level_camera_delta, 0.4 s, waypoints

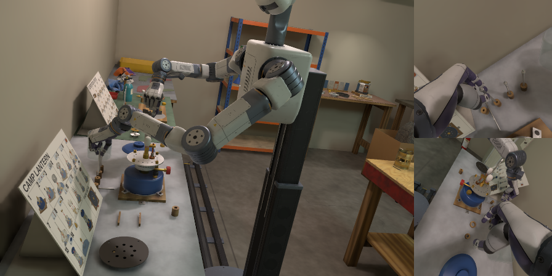R -167 476 1593, 1 100 0, -12 0 -99, 28, tips 15 17 125, 15 76 125, 6 44 74, -10 40 66, -21 39 59. L -334 578 1300, -7 98 21, 100 6 4, 0, tips 15 -36 124, 16 -54 125, 6 -44 71, -10 -40 63, -21 -39 57. Base. Camera 1538, 5 33 94, 99 -15 0

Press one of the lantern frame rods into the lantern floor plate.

R500500500500500500501t500500500m500500499r500500500l500500500 L547413488500527500501t500496499i500503499m500500498r500499498l500500499 B500500500
